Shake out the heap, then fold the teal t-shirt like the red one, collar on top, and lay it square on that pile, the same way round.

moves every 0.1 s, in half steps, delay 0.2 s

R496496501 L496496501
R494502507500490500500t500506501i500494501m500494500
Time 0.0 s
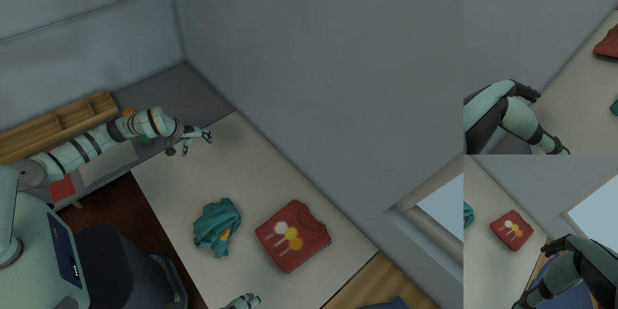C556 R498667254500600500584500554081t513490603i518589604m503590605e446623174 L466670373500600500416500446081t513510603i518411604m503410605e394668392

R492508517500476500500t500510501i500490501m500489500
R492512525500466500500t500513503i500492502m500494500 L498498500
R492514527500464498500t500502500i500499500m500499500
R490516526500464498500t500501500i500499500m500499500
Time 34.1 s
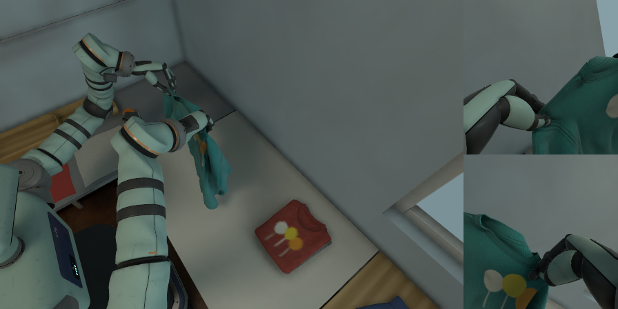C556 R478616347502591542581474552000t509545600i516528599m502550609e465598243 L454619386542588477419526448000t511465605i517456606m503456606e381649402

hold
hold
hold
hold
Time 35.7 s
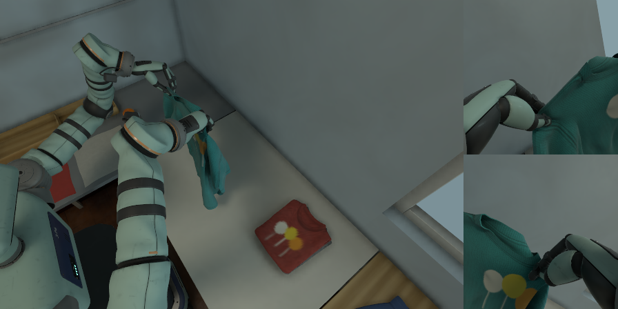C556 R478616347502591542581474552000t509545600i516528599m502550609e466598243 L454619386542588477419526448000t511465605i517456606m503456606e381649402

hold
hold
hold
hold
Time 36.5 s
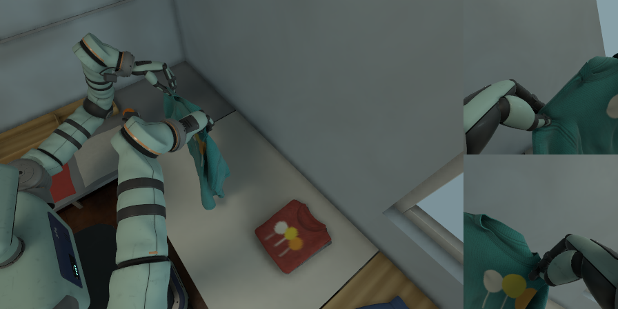C556 R478616347502591542581474552000t509544600i516528599m502550609e466598243 L454619386542588477419526448000t511465605i517456606m503456606e381649402

hold
hold
hold
hold
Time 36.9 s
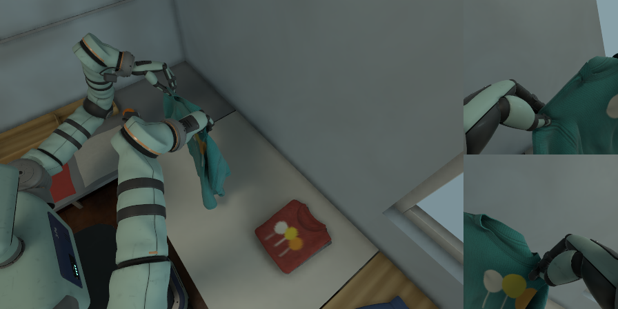C556 R478616347502591542581474552000t509544600i516528599m502550609e466598243 L454619386542588477419526448000t511465605i517456606m503456606e381649402

hold
hold
hold
hold
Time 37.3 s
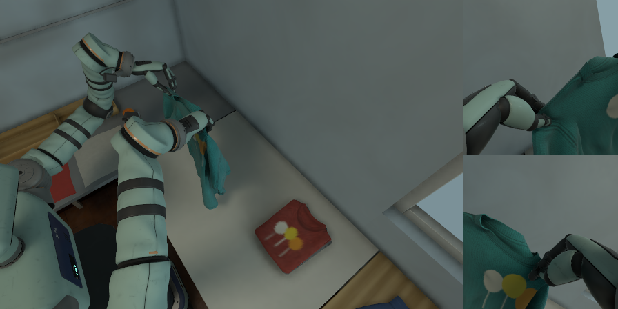C556 R478616347502591542581474552000t509544600i516528599m502550609e466598243 L454619386542588477419526448000t511465605i517456606m503456606e381649402

hold
hold
hold
hold
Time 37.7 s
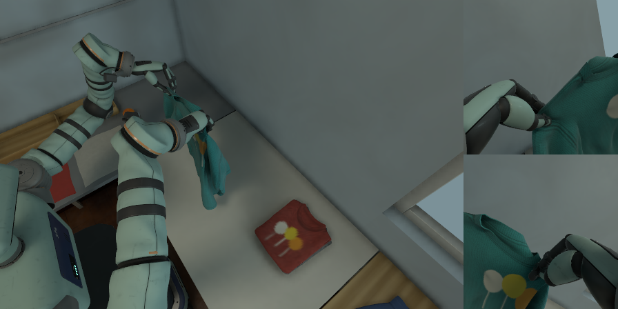C556 R478616347502591542581474552000t509544600i516528599m502550609e466598243 L454619386542588477419526448000t511465605i517456606m503456606e381649402

hold
hold
hold
hold
hold
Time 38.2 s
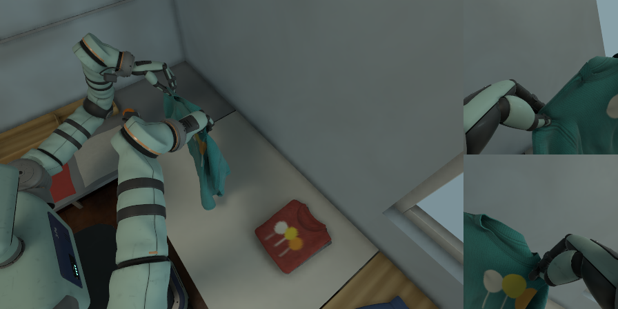C556 R478616347502591542581474552000t509544600i516528599m502550609e466598243 L454619386542588477419526448000t511465605i517456606m503456606e381649402

hold
hold
hold
hold
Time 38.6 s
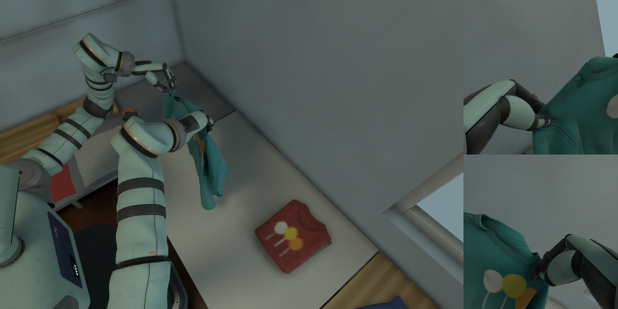C556 R478616347502591542581474552000t509544600i516528599m502550609e466598243 L454619386542588477419526448000t511465605i517456606m503456606e381649402

hold
hold
hold
hold
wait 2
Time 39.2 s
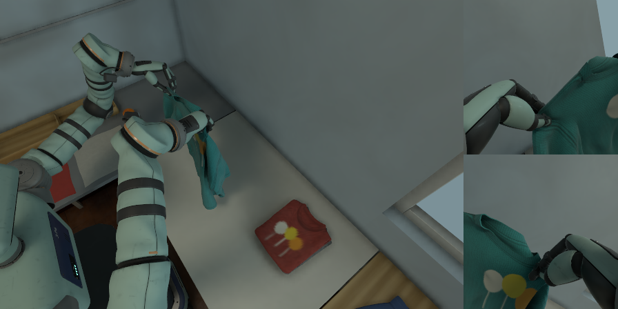C556 R478616347502591542581474552000t509544600i516528599m502550609e466598243 L454619386542588477419526448000t511465605i517456606m503456606e381649402

hold
hold
R499508498506498508500 L500490492503500503500
R498518500513496515500 L505482487509498504500
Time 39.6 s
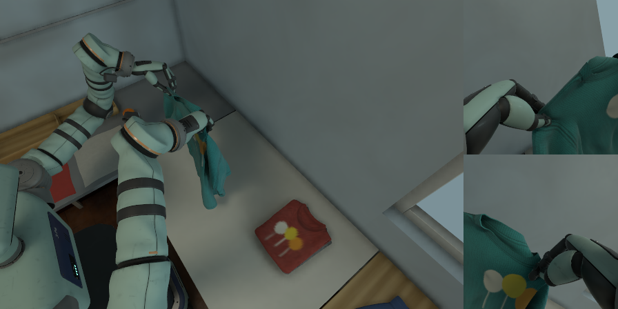C556 R478616347502591542581474552000t509544600i516528599m502550609e466598243 L454619386542588477419526448000t511465605i517456606m503456606e381649402

R500522498514496520500 L508480485511496505500
R500524498516494520500 L508480483509496506500
R498524501516494518500 L506480483509498506500
R497524503516494520500 L506480483511498507500
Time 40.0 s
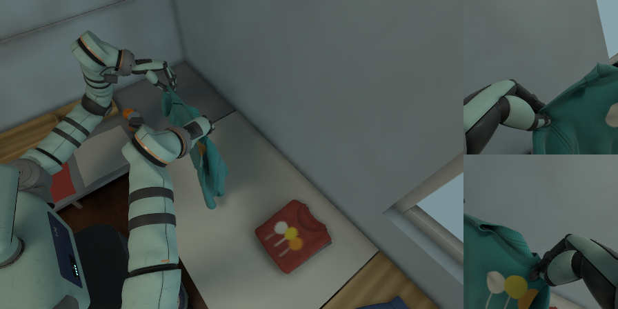C556 R477621349489585552583479552000t509545600i516528599m502550609e470603240 L456616383539591484419526448000t511465605i517456606m503456606e383643400

R495524505516494520500 L506480485509498506500
R495524505516496518500 L506480483509498504500
R494526507516496518500 L506480483509496504500
R492526508516496520500 L504480482507496504500
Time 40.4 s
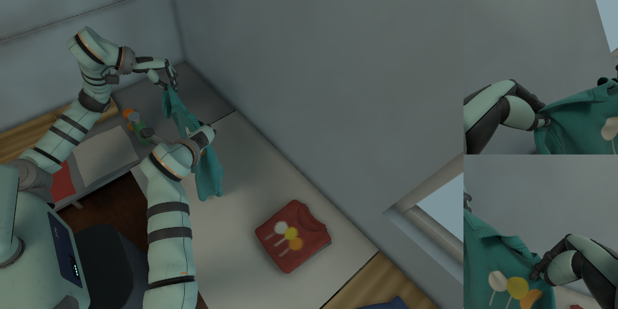C556 R476627350475575561584485553000t509545600i516528599m502550609e474609237 L457612381535593492418526448000t511465605i517456606m503456606e386636398

R491526510516498520500 L506482485507498504500
R489526512518498519500 L506482485507498504500
R488526514518498519500 L506482483507498504500
R488526514516498518500 L506482483507498504500
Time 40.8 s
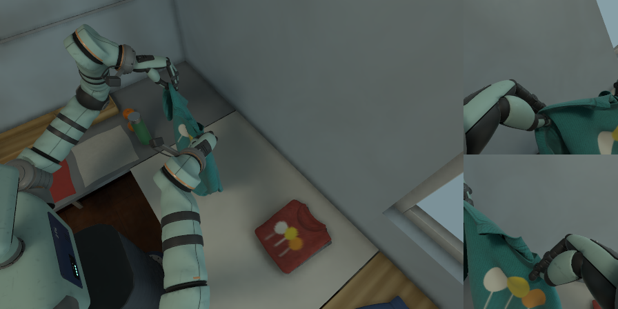C556 R474633353463563569584491553000t509545600i516528599m502550609e478615237 L459609378531595498419526448000t511465605i517456606m503456606e388630395

R488528514516498518500 L506482483507498504500
R488530516516498520500 L506482483507498504500
R488528516516498520500 L506482483505498503500
R488526514516500518500e516548512 L506484485506498501500e509492488
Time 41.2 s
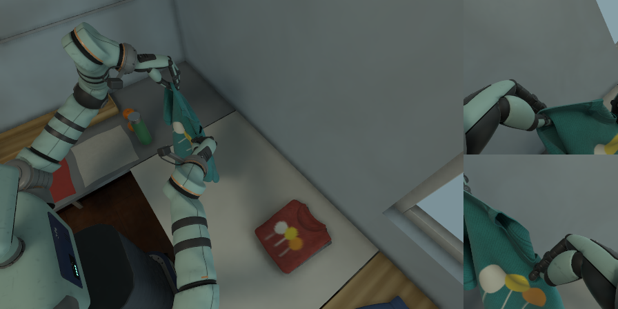C556 R472639357454547575584497554000t509545600i516528599m502550609e482624238 L461606374528596504418526448000t511465605i517456606m503456606e390625391

R492516506510500511500 L500488490e515496487
L497492495502500500500
hold
hold
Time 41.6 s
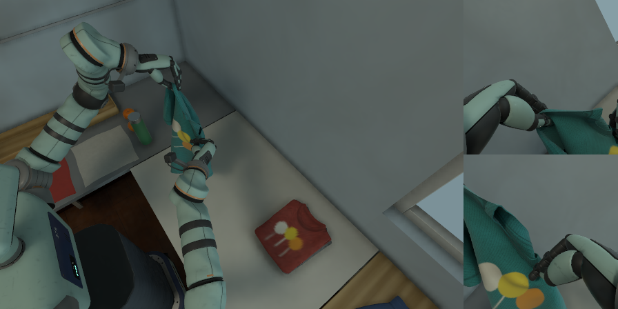C556 R471643359450537578584500554000t509545600i516528599m502550609e484630240 L462604373527596507419526448000t511465605i517456606m503456606e392623389

hold
hold
Rt506513492i500499499m502486492
Rt504486503i502522507m501508498
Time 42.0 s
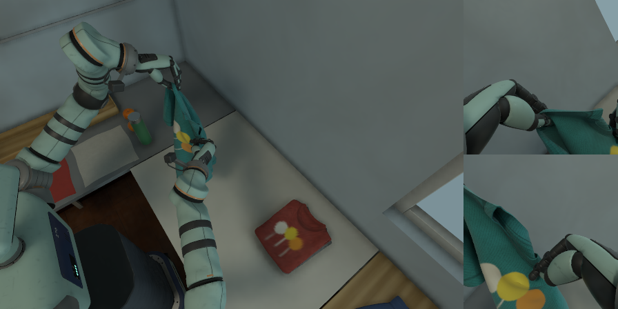C556 R470642359450537578584500554000t509545600i516528599m502550609e484630240 L462604373527596507419526448000t511465605i517456606m503456606e392623388

Rt502464505i503542507m502522497
Rt502461505i502542505
Rt504461502m501517497
Rt502483499i499516498m500508498
